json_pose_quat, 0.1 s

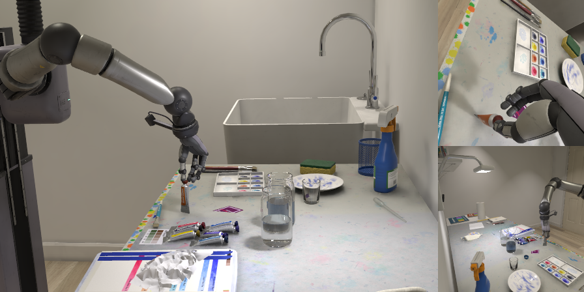R 505 -186 850, -19 -28 -94, 52 78 -34, 16, tips 13 26 105, 20 54 105, 5 54 105, -8 33 55. Camera 780 -1536 1265, -14 96 -24, 99 13 -4
{"arm": {"position": [0.505, -0.186, 0.850], "rotation": [0.050, -0.285, -0.943, 0.165], "gripper": 0.016, "thumb": [0.013, 0.026, 0.105], "index": [0.020, 0.054, 0.105], "middle": [0.005, 0.054, 0.105], "ring": [-0.008, 0.033, 0.055]}}

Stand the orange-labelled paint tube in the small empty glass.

{"arm": {"position": [0.505, -0.187, 0.851], "gripper": 0.017, "thumb": [0.013, 0.025, 0.105], "index": [0.020, 0.055, 0.105], "ring": [-0.008, 0.034, 0.055]}}
